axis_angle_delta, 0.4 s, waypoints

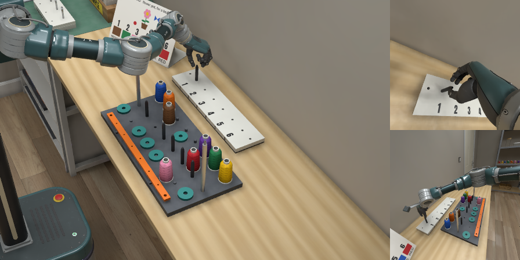R 709 -65 905, 0 1 -100, 97 -23 0, 20, tips 15 29 125, 24 64 125, 6 65 126, -10 40 66, -21 39 59. Base. Camera -129 -1621 2140, 35 66 -67, 89 -45 2

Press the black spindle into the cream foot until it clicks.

position: 1.4 -0.2 1.0; rotation: -0.80 0.60 0.03 0.2; gripper: 2.1; thumb: 0.0 0.0 0.0; index: 0.0 0.0 0.0; middle: 0.0 0.0 0.0; ring: 0.0 0.0 -0.1; little: 0.0 0.0 0.0
base: 0.0 0.0 0.0
